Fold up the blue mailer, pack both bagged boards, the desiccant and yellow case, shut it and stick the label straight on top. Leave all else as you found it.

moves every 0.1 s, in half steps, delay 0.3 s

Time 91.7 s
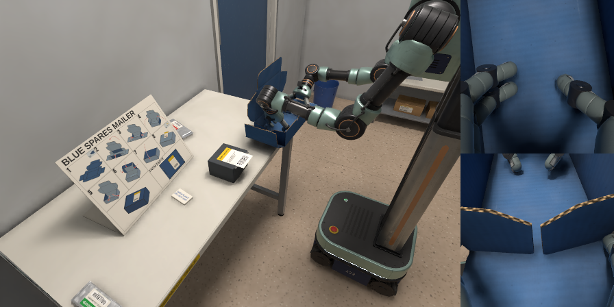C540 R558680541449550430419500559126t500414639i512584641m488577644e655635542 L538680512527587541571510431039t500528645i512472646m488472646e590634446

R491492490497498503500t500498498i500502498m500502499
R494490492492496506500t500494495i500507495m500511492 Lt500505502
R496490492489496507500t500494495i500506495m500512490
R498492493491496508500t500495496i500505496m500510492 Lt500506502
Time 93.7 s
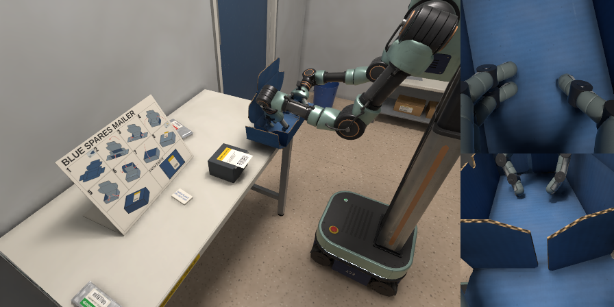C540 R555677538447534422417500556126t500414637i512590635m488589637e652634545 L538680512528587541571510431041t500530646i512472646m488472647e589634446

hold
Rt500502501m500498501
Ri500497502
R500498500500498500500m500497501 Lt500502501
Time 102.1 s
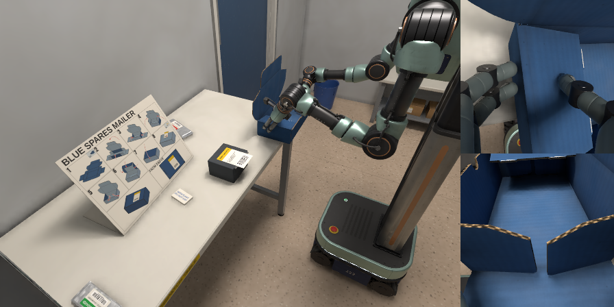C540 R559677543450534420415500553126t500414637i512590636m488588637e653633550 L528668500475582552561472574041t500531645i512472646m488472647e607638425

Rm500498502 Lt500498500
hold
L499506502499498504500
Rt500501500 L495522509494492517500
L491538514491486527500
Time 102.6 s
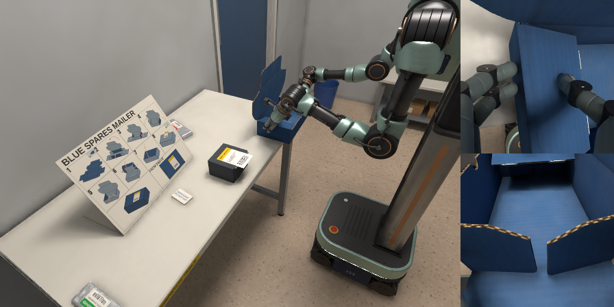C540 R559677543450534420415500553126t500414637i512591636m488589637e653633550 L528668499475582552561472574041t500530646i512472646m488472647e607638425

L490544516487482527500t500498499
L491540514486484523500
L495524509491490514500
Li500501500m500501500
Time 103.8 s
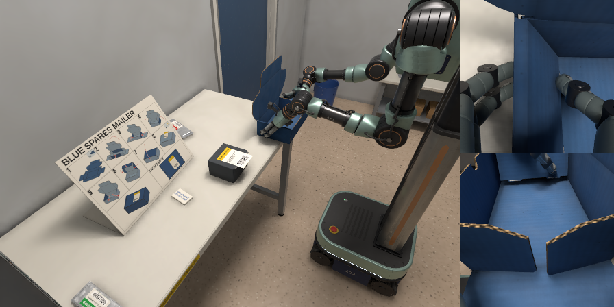C540 R559677543450534420415500553126t500414636i512589636m488588637e653633550 L524678502451578539555493583028t500521644i512476645m488477646e621638438

Ri500500501m500499501 L497496495i500511498m500511498
L497498495501498504500i500510497m500510497
Ri500500501 L497498495501498504500
L501498498501500504500t500487496i500511497m500511497
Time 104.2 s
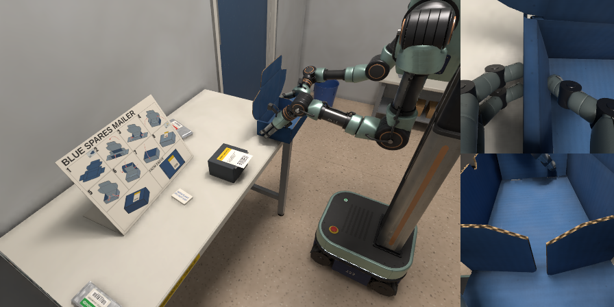C540 R559677543450534420415500553126t500414636i512590635m488588636e653633549 L523678501449576540555493583020t500518643i512481645m488481645e621638436

hold
Rm500498502
Lt500486495i500512496m500512496
Ri500498501m500497502
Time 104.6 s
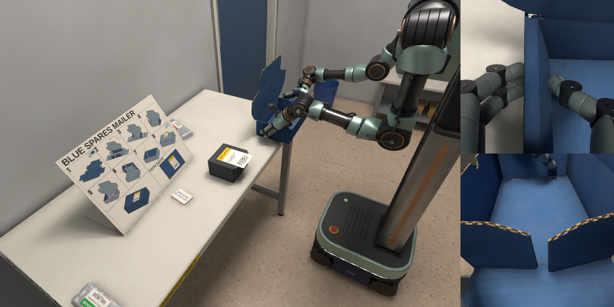C540 R559677543450534420415500553126t500415637i512591636m488589636e653633549 L523678501447574540555494584020t500518644i512481646m488481646e622638436

Rt500501500
L501496498502500501500
Ri500498500 L501494498507500498500
L501494498510500497500
L501494498510500495500
L501492498511500493500t500484493i500513495m500514495
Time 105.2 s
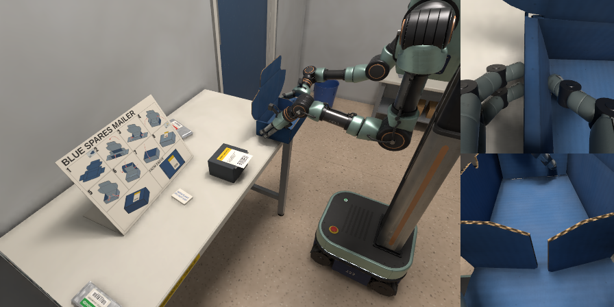C540 R559677543450534420415500553126t500415637i512590636m488588637e653633549 L523677501447574542554491583020t500518644i512481646m488481646e622638434

Rt500501501 L501492498511500493500t500482492i500515494m500516495
Ri500500501 L501492498510500495500t500479491i500516494m500517494
Lt500479490m500517494
Rm500497501 Lt500478490i500516494m500519494
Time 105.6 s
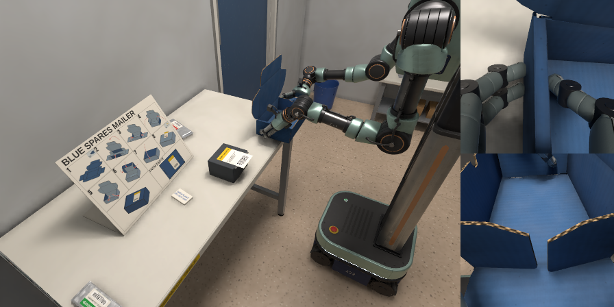C540 R559677543450534420415500553126t500414636i512590635m488588637e653633549 L523676500451573548554482582018t500518644i512483645m488482646e619639430

hold
hold
hold
Ri500498501 Lt500483492i500516494m500519493
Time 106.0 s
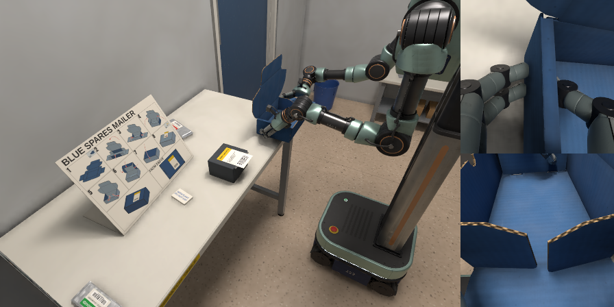C540 R559677543450534420415500553126t500414636i512591635m488588636e653633550 L523676500451572549554481582010t500512643i512486645m488484645e618639429

L502498501503500499500
L503496499505500497500
L503494499507500498500
Ri500498501m500497502 L503494499508500496500
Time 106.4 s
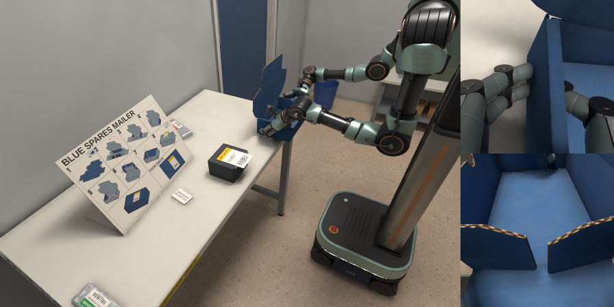C540 R559677543450534420415500553126t500413636i512591635m488588636e653633550 L523676500452572549554480582005t500510642i512489645m488486645e618639429

L502494501508500496500
L502494501508500496500
L502494501508500496500
hold
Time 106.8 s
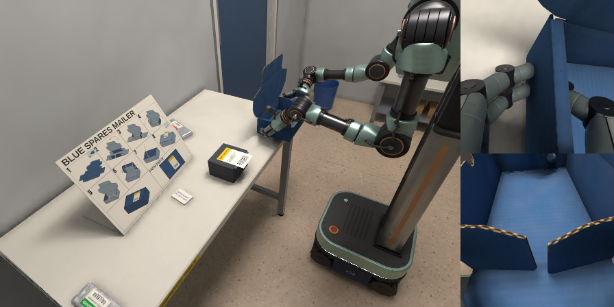C540 R559677543450534420415500553126t500413636i512591635m488589636e653633550 L523675500453571552553475581005t500510643i512490644m488486645e617638426

L502496501
Ri500497502 Lt500483491m500518493
Rm500496503
L502498501501500503500t500485493i500510496m500515495
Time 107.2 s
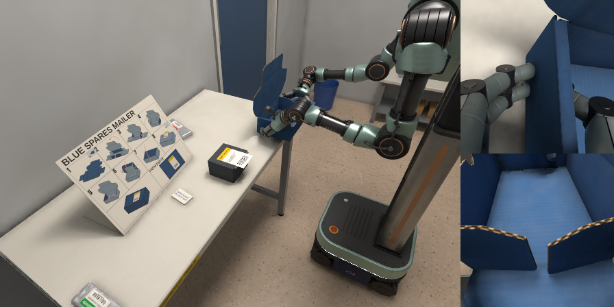C540 R559677543450534420415500553126t500413636i512591635m488589636e653633550 L523675500454571554553472580005t500511643i512490644m488486645e616638425

L499502502494502511500t500489495i500507497m500512496
Rm500496502 L499508504489506520500t500491496i500505498m500510497
L498510506489506521500t500493497i500504498m500508497
Rt500503501 L499510504489504520500t500495498i500504498
Ri500497502m500495502 L501510503t500496498m500506498
L502510501499502504500t500497499
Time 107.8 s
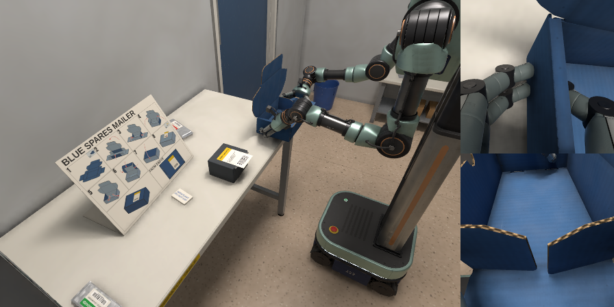C540 R559677543450534421415500553126t500414636i512591635m488589637e653633549 L522676500449569552557482580006t500511643i512489645m488487645e620638428

L501510498t500499499i500503498m500504499
Rm500495503 L503510499500500500500t500496499i500505498m500505499
Rt500502502i500496502 Lt500497499i500503499m500503499
Lt500496499i500504500
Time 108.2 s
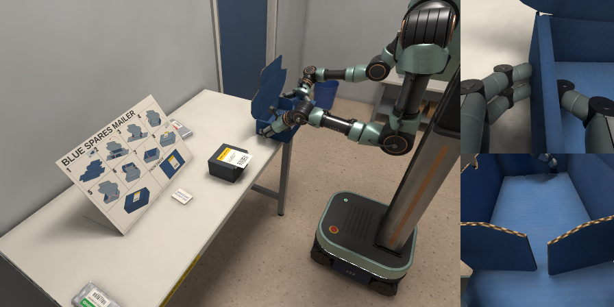C540 R559677543450534421416500554126t500414636i512591635m488589636e653633549 L522678501445567550560489580006t500511643i512488645m488488645e621638429

L503504499
Rm500495503 Li500504499m500504499
Ri500497502 Lt500497499i500503499m500503500
Rt500503501 Lt500499500i500501500m500501500
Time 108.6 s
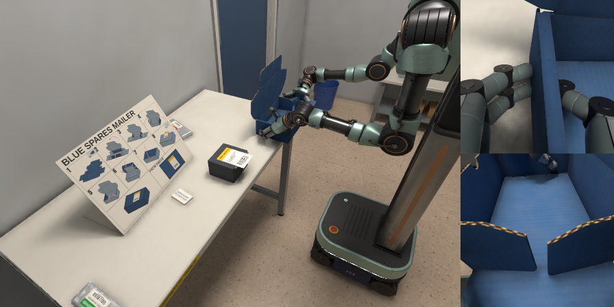C540 R559677543450534421416500554126t500414637i512590635m488589636e653633549 L522679501445567550560489580006t500511644i512488645m488488645e621638429

Rm500494503 L502502501t500501500i500499500m500499500
L502500501t500502500i500497500m500497500
L503498499t500504500i500496500m500496500
Rt500502501 L503496499t500505500i500495500m500495500
Ri500497502m500495503 Lt500509501i500492501m500492501
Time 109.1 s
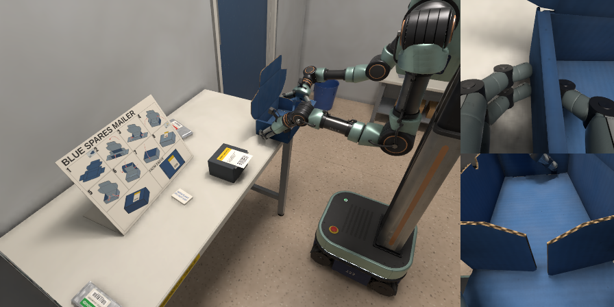C540 R559677543450534421416500554126t500414636i512590635m488588637e653633549 L522679501445567550560489580010t500513644i512486646m488486645e621638429

L500496500t500508501
Ri500498502 L500496500t500506501i500495501m500495501
L503496499
Lt500502500i500498500
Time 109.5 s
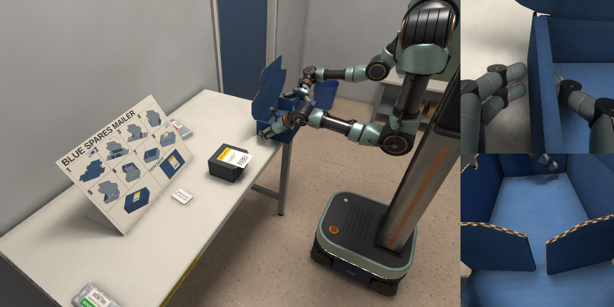C540 R559677543450534420415500553126t500413636i512589636m488587637e653633549 L522679501445567550560489580027t500522645i512478646m488478646e621638429

Rt500503502i500499501m500497502 Lm500499500
Lt500501500
Rt500504502 L503490497
Ri500499500 L518458489
L529428482499500497500
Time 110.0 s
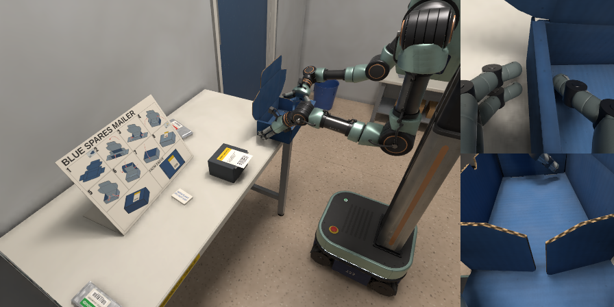C540 R559677543450534420415500553126t500413636i512590637m488587637e653633549 L522679501445567550560489580031t500525645i512476647m488476647e621638429

L531426483494504485500
Rm500497501 L523440489492506474500
L515450492489506469500
Ri500499500 L515460494488506468500
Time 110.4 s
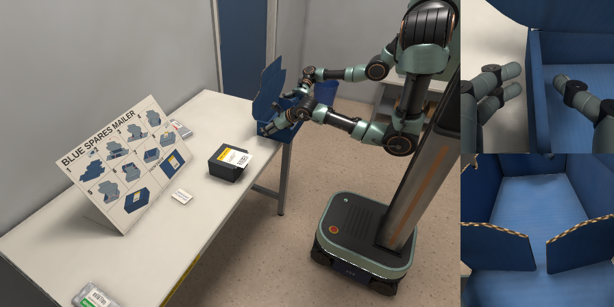C540 R559677543450534420415500553126t500414636i512590636m488588637e653633550 L526669498447569549559489580031t500525645i512476647m488476646e623638427

L516466501489506469500
L521474507491506471500
L521498513493504483500
Rm500497502 L515518518
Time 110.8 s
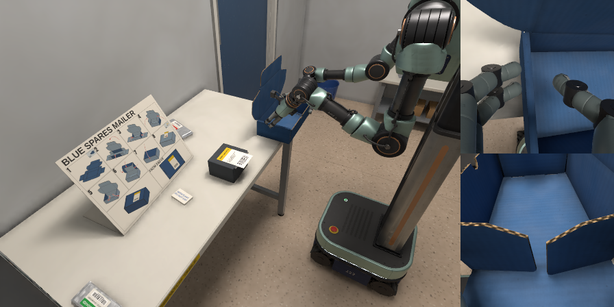C540 R559677543450534420415500553126t500414636i512590636m488588637e652633550 L531658497469584545559481578031t500525645i512476647m488476646e610639430

L509522511
L503518503
L501518498
L503520499m500496502
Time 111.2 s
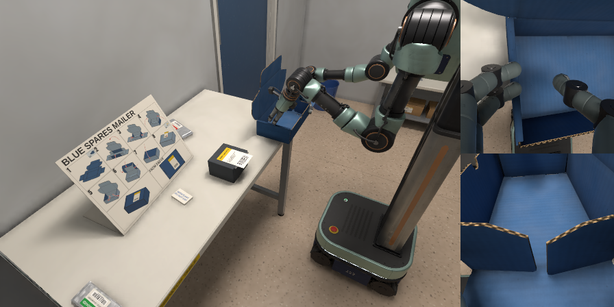C540 R559677543450534420415500553126t500414637i512590635m488588637e653633549 L534660500476587543559478578031t500525645i512476647m488477646e610639436

Ri500499501 L503520499
Lm500493504
L504516499m500491504
Ri500499501 Lm500489505
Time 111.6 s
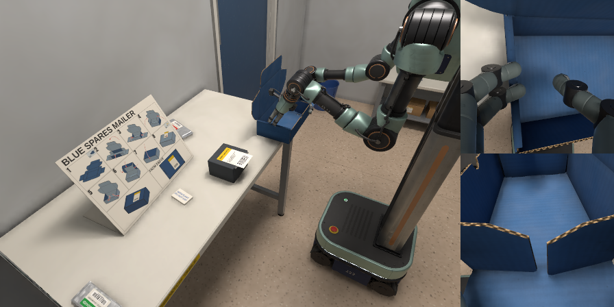C540 R559677543450534420415500553126t500415637i512590635m488588637e652633550 L533661500475587542560479578029t500525645i512476647m488481644e611639436

Rt500495497i500506498m500506498 Lm500488505
Rt500487491i500511494m500513493 Lm500487505
Rt500484488i500511493m500513491 Lm500486505
Rt500489492i500506496m500508494 Lm500485505
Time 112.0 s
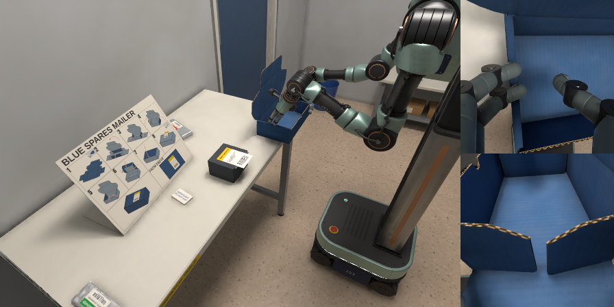C540 R559677543450534420415500553126t500412635i512594634m488592636e652633550 L533661500475587542560480578029t500525645i512476647m488481644e611639436

Ri500502498 Lm500484505
Rt500498499m500501499 Lm500483505
R503498503 Lm500482505
R514494522t500499500 Lm500482505
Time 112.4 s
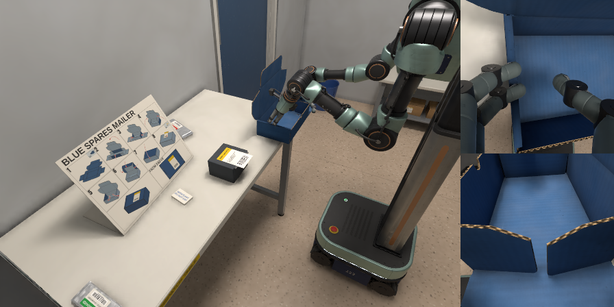C540 R559677543450534420415500553126t500399626i512602629m488603628e652633550 L534661500475587542560480578029t500525645i512476647m488481645e611639436

R523490539 Lm500481505
R528490549 Lm500480505
R528488549 Lm500479505
R526488547 Lm500478505
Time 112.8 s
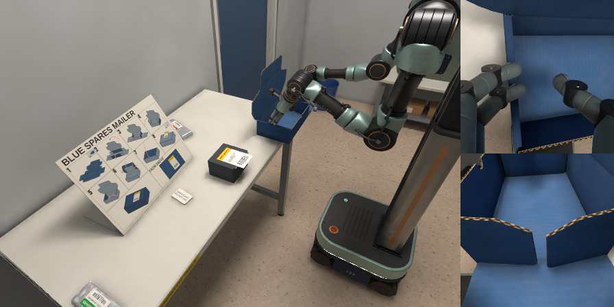C540 R562676548450534420415500553126t500398626i512602629m488601630e654633552 L534661500475587542560480578029t500525645i512476647m488480645e611639436

R523490544 Lm500478505
R513494523 Lm500478505
Lm500477505
hold
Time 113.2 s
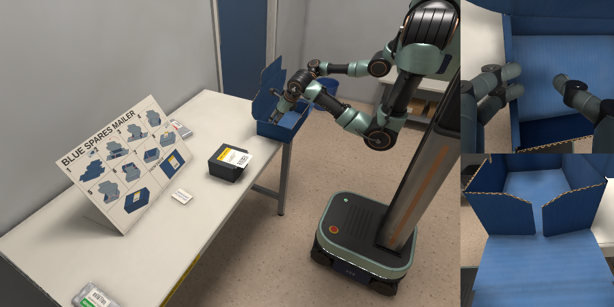C540 R569673559450534420415500553126t500398626i512602629m488601630e658632559 L534661500475587542560480578030t500525645i512476647m488479646e611639436

Lm500477504
Lm500477504
R498500499 Lm500476504
R496500499
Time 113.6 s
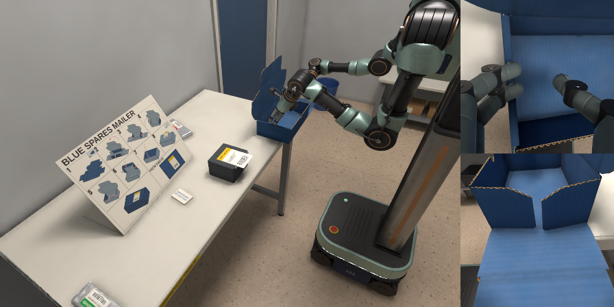C540 R569673559450534420415500553126t500398626i512602629m488601630e659632560 L534660500475587542559480578031t500525645i512476647m488478647e611639436

R494500498
Lm500475503
hold
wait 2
R497500497 Lm500476503
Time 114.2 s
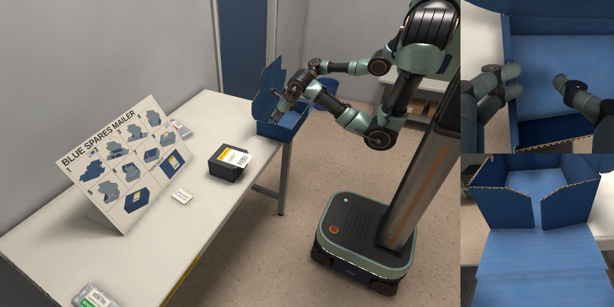C540 R568673559450534420415500553126t500398626i512602629m488601630e658632560 L534660500475587542559480578031t500525645i512476647m488477647e611639436

Rt500501500
Rt500505504i500495504m500496503
Rt500514512i500485511m500487510
Rt500522517i500477516m500478515 Lm500478503
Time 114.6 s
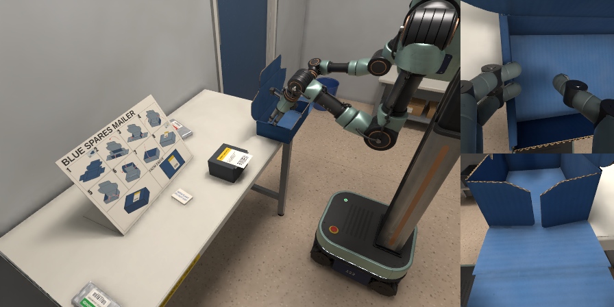C540 R568673559450534420415500553126t500398626i512602629m488601630e658632560 L534660500475587542559480578032t500525645i512476647m488475647e611639436

Rt500522515i500477514m500478514
Rm500484508
Lm500479503
Rt500502501i500497501m500497501
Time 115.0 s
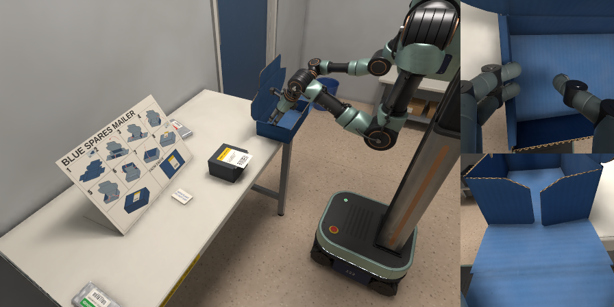C540 R568673559450534420415500553126t500418642i512582643m488582643e658632560 L534660500475587542559480578032t500525645i512476647m488475647e611639437

hold
R498498506504500499500t500506500i500494500m500493500 L499514497t500504500i500496500m500475502
R499496523512500502500t500512500i500488500m500487500 L499488497m500474502
R502492539520498503500t500511500i500489500m500488500 L499464496503506499500
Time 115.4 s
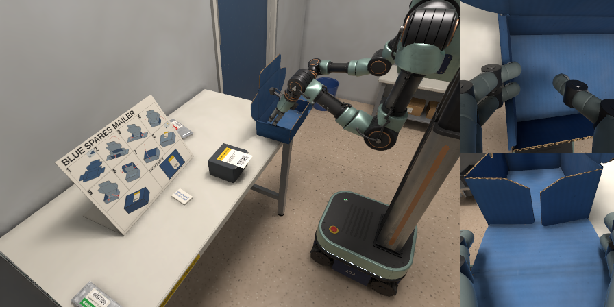C540 R568673559450534420415500553126t500425645i512574647m488574646e658632560 L534660500475587542559480578032t500525645i512476647m488475647e611639437

R504490544524498504500t500509500i500490500m500489500 L503454497500518506500m500493500
R506490544524498504500t500507500i500489500m500488500 L510458497496528511500t500501500m500515498
R509490543524500504500t500506500i500489500m500488500 L511474498496532513500m500519498
R507490542524500504500t500506500i500490500m500488500 L510488497495534515500m500516498
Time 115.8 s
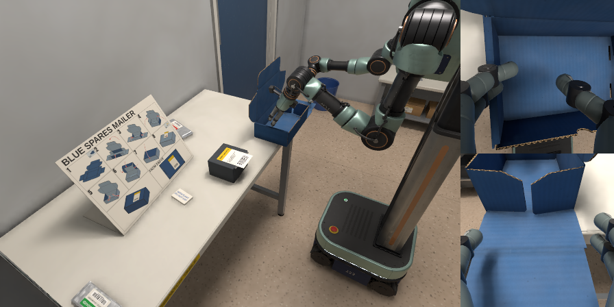C540 R568673565451542424415493552107t500437646i512562647m488561647e660631563 L534656500476587543562480576049t500528645i512472647m488451649e608639436

R505492542522498503500t500507500i500489500m500488500 L510496497495534515500
R504492544524498504500t500507500i500489500m500488500 L510496497496534513500
R504492544524500504500t500508500i500489500m500488500 L508496496494534513500
R505492542521500505500t500509500i500489500m500495500 L510494497493534515500
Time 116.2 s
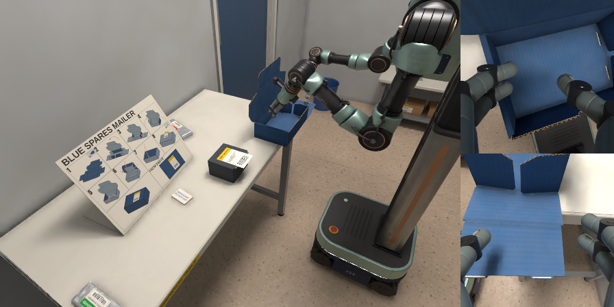C540 R569671575450554432415482549086t500445646i512549647m488546647e661630567 L536651499478587545580490559041t500529645i512472647m488470647e607638435

R506492544523498506500t500509500i500495500m500496500 L510494497493536515500
R506492544524498504500t500509500i500496500 L510496497493534515500
R505492542524500504500t500510500m500498500 L510496497496534513500
R504490544524500504500t500504499i500494499m500495499 L510494497496534513500
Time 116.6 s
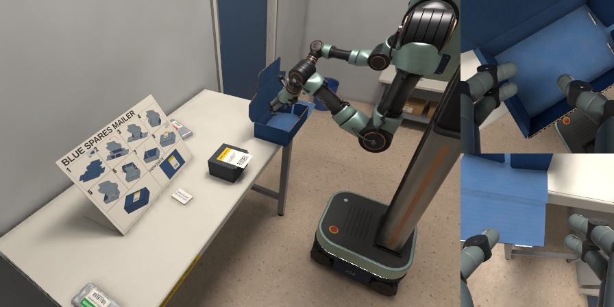C540 R570670587448564443415469543062t500456646i512535647m488535647e663628571 L538650499481587546595504532040t500529645i512472647m488472647e606638433

R504490544524498504500i500499500m500499500 L510494497493534515500
R505492542524498504500t500502500 L510494497493534515500
R507492542524500504500 L510494497493534515500
R506492544524500504500t500502500i500501500 L510494497493536515500
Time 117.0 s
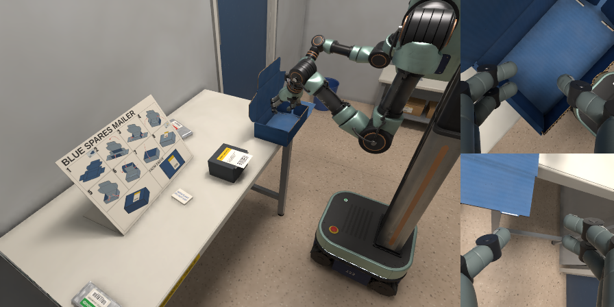C540 R571668597447572455416460536051t500463645i512532647m488532646e665627574 L540649499484587547599515506040t500529645i512472647m488472647e606638433

R505492542524500504500 L510494497496534513500
R504492537520500503500 L508496496496530511500
R504496520512500502500
L503498499499504502500
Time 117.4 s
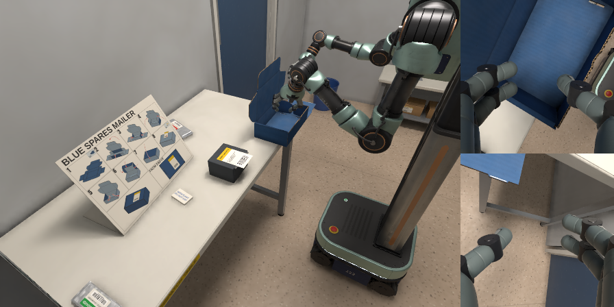C540 R572667607445577469417452527050t500466645i512533647m488533647e667626576 L542648498486587547595526480040t500529645i512472647m488472647e605638432

hold
hold
hold
hold
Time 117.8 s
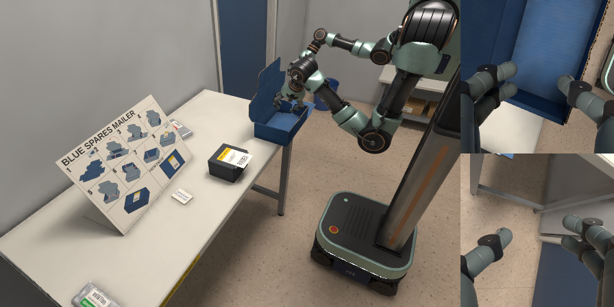C540 R573667610444578473417450525050t500466645i512533647m488533647e667626577 L542648498487588546592528472040t500529645i512472647m488472647e605638432

R503496497 L501500496
R505496497
hold
L501500498
R501498498
hold
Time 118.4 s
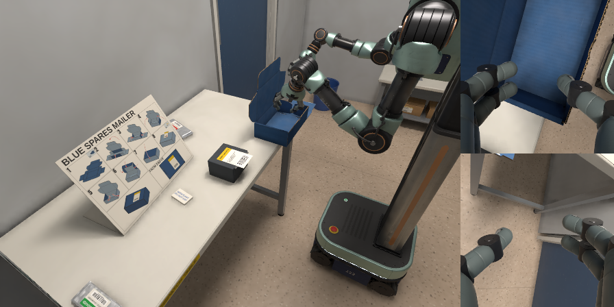C540 R573667610444579473417450525050t500466645i512533647m488533647e668626577 L542648498487588546592528472040t500529645i512472647m488472647e605638432

B498503498
B493511494
B487522488
B480532482
